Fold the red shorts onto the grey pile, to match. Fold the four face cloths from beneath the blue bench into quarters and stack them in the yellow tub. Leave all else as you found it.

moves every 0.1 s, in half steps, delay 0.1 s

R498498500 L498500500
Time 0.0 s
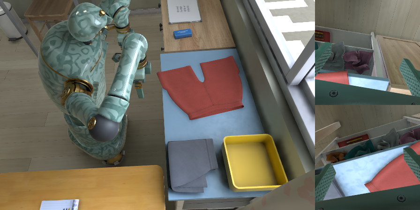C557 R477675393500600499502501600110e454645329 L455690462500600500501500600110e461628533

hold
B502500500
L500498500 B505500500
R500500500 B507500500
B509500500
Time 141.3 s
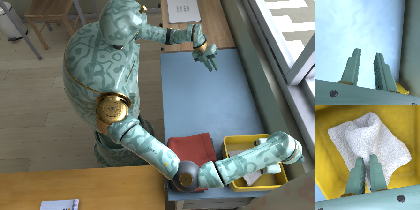C557 R585704320499599515504515401009e517668298 L562702437551583476574444464023e508701500

R499524482
R499524480
R499524482
R499522482
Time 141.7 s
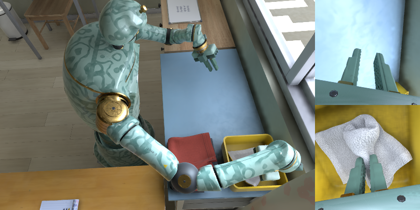C557 R586710316499599515504515401009e516671297 L562702437551583476574444464023e508701500

R498518486
R498514488
R498512490
R499512492
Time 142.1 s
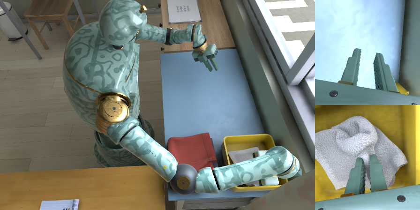C557 R586713313500599515504515401009e515673297 L562702437551583476574444464023e508701500

R501512492
R501512492
hold
hold
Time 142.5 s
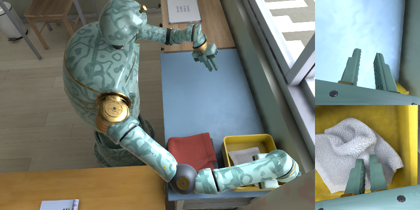C557 R586716311500599515504515401009e515674297 L562702437551583476574444464023e507701500

hold
R499484504
R499466508
R498454512
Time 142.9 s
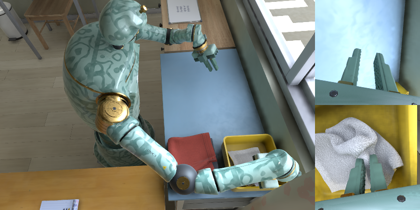C557 R586714312500599515504515401009e515674297 L562702437551583476574444464023e507701500

R498454512
R500454512
R500454512
R499452518508500501500
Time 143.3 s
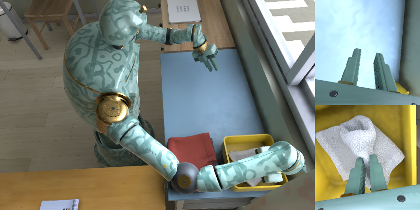C557 R586705314500599515504515401009e516669297 L562702437551583476574444464023e508701500

R498448523514500502500
R498446525518500501500
R498448525518500501500
R498448525520500501500
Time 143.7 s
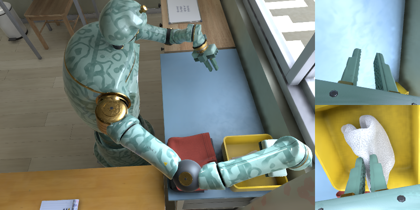C557 R585694319499597524504524403009e518664297 L562702437551583476574444464023e508701500

R500450522520500501500
R499468518524500500500
R498488514528500500500
R498500512531500501500
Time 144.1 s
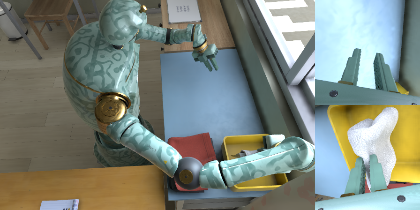C557 R585686323498592539504539408009e518660298 L562702437551583476574444464023e507701500

R498500511533500501500
R498498512533500501500
R498500511531502501500
R500498510531500501500
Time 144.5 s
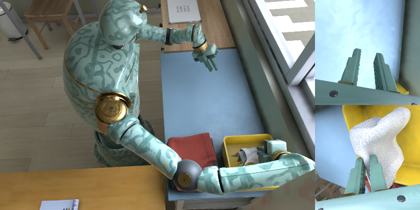C557 R585686325498581559504559420008e518663297 L562702437551583476574444464023e508701500

R500498510531500501500
R499498508520500501500
hold
hold
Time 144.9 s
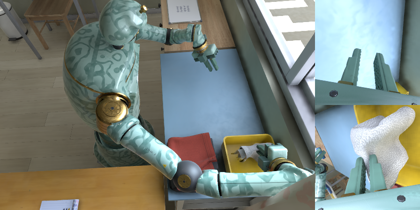C557 R585686327497569572503572431008e517666297 L562702437551583476574444464023e508701500

hold
hold
hold
hold
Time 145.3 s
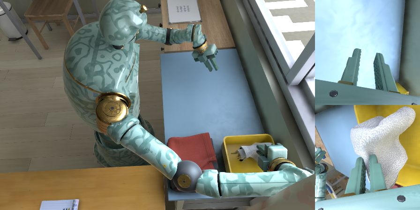C557 R585686327497569572503572431008e517666297 L562702437551583476574444464023e508701500

hold
hold
hold
hold
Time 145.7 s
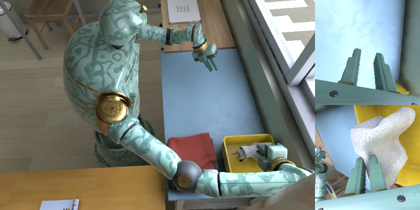C557 R585686327497570572503572431008e517666297 L562702437551583476574444464023e508701500

hold
hold
hold
hold
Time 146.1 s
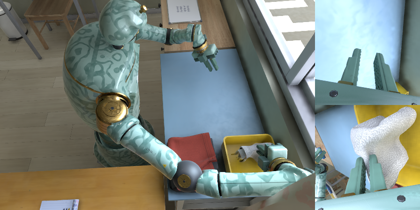C557 R585686327497570572503572431008e517666297 L562702437551583476574444464023e508701500

hold
hold
hold
hold
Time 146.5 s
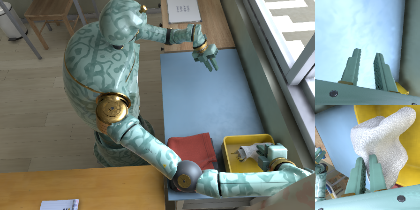C557 R585686327497570572503572431008e517666297 L562702437551583476574444464023e508701500

hold
hold
hold
hold
hold
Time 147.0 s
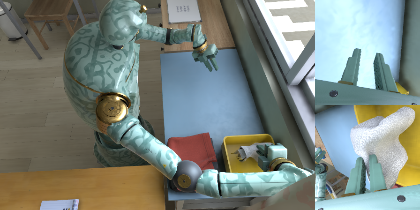C557 R585686327497570572503572431008e517666297 L562702437551583476574444464023e508701500

hold
R497504517
R497508533
R497510543
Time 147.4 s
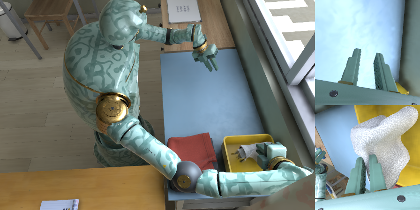C557 R585687329497570572503572430008e517667297 L562702437551583476574444464023e508701500

R497510543
R497510543
R498512539
R498516525
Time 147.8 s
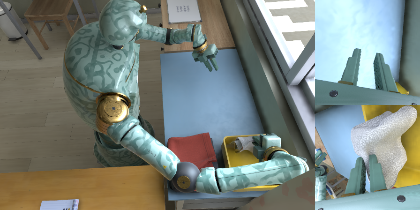C557 R585689338497570572503572431008e517671298 L562702437551583476574444464023e508701500

R498520511
R498522502
R498524500
R498524502
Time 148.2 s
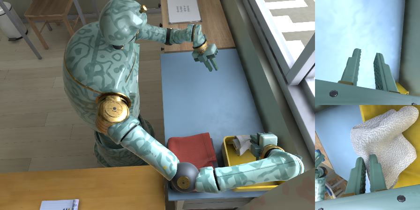C557 R585694340497569572503572431008e516674299 L562702437551583476574444464023e508701500

R498522500
R499516492498500500500
R499506484
R499502480498500500500
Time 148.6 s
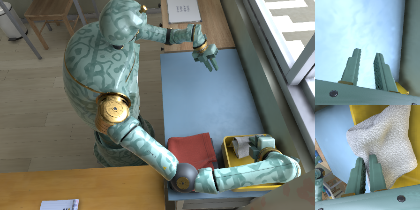C557 R585698339497570571503572430008e516676299 L562702437551583476574444464023e508701500

R499502480496500499500
R500502478494500499500
R500502478494500499500
R500502476494500499500
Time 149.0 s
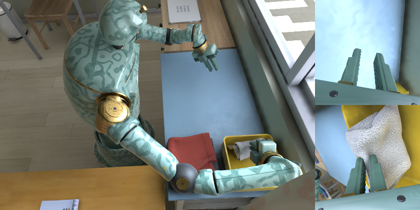C557 R585699335497572569503569428008e516675298 L562702437551583476574444464023e508701500

R498502476492500499500
R498502476492500501500
R499502478492500501500
R500500486
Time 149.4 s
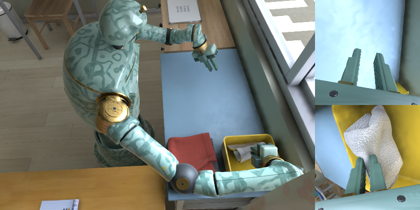C557 R585700330497575566503566425008e516674297 L562702437551583476574444464023e507701500

hold
hold
hold
R500504490496500499500
R501508480492500499500
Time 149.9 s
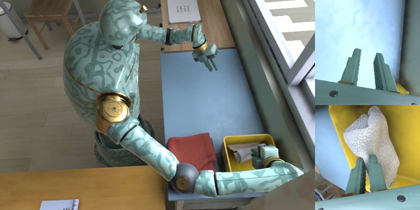C557 R585700329497576564503564424008e516673297 L562702437551583476574444464023e508701500

R502510475490500500500
R502508477490500500500
R502508477490500500500
R502510475490500500500
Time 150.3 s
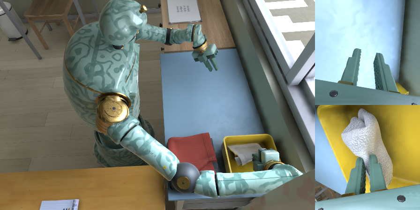C557 R586702324498581559503559419008e516672298 L562702437551583476574444464023e508701500

R502516473486500498500
R502522473482500499500
R500524472478500500500
R500524474478500500500
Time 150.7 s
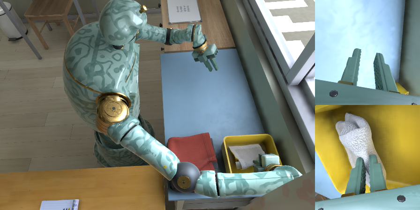C557 R586706318498586550503550414008e517672298 L562702437551583476574444464023e508701500

R500522476480500499500
R499520480482498499500
R499520484482498499500
R499520484482500499500
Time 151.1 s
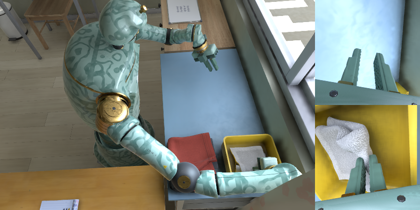C557 R587711314498593538504538407008e516672298 L562702437551583476574444464023e508701500

R500516488484500499500
R499512492488500498500
R499510494488500500500
R499510494490500500500
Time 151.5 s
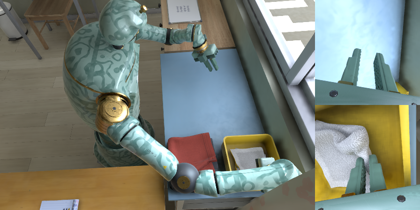C557 R587714311499596528504528404008e516673298 L562702437551583476574444464023e508701500

R500506498494500499500
hold
hold
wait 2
R500498498494500501518
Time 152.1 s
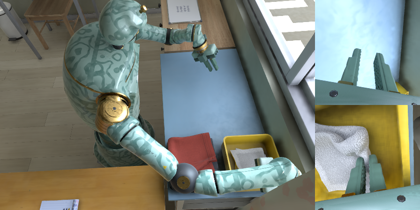C557 R587716311499597524504524403008e516674298 L562702437551583476574444464023e508701500

R499496496490500500500
R499494496488500500500
R499492494488500500500
R499486494490500500500
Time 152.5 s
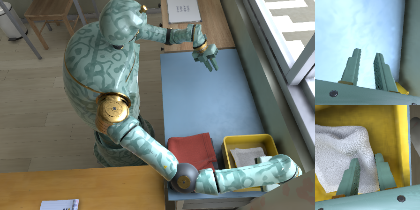C557 R587715310499598519504519402026e516674298 L562702437551583476574444464023e508701500

R499480494492500499500
R499476494492500499500
R499474496492500499500
R498464498492500499500
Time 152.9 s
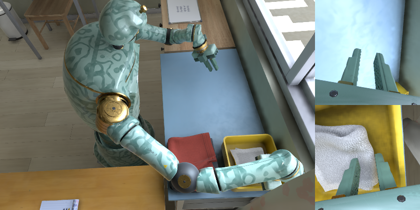C557 R587712309500599512504512401026e516672298 L562702437551583476574444464023e508701500

R494452503494500499500
R493444507494500499500
R493444509494500501500
R485452519494500501500
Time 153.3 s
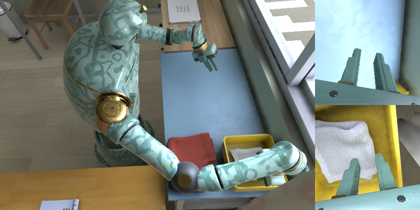C557 R586703309500600507504507400026e517667297 L562702437551583476574444464023e508701500

R474462528494500501500
R467468532496500499500
R465466534496500499500
R465466536496500501500
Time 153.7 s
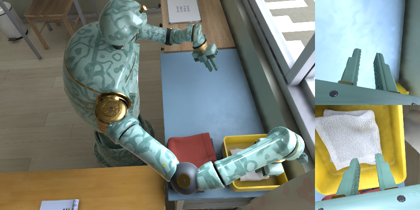C557 R582694314500600503504503400026e515662294 L562702437551583476574444464023e507701500

R467468534496500501500
R479480522
R491492507
hold
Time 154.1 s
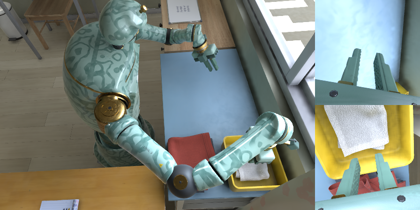C557 R575689321501600500504500400026e514658291 L562702437551583476574444464023e507701500

hold
hold
B497504500
B491511501
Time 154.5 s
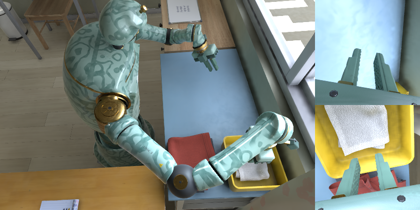C557 R575689321500600500504500400026e514658291 L562702437551583476574444464023e508701500

B483519502
B477526503
B472532503
B467537503
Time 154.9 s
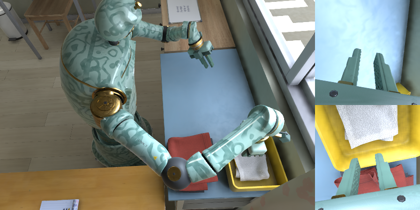C557 R570689328500600500504500400026e508658299 L556702444551583476575444465023e501701508

B464542504
B461545505
B460546505
B460545504
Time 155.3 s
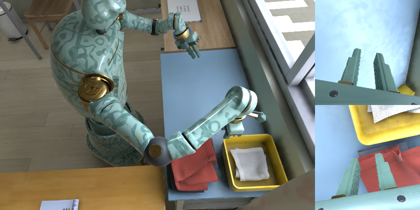C557 R556689347500600500506500400026e495658316 L541702462551583477575444465023e485701525

B462543504
B465540504
B469536504
B474530503
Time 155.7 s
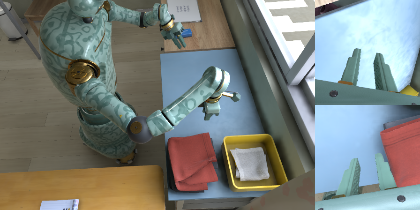C557 R540689366500600500507500400026e480658335 L524702482552582477575443466023e467701544

B480523502
B486516501
B493508501
hold
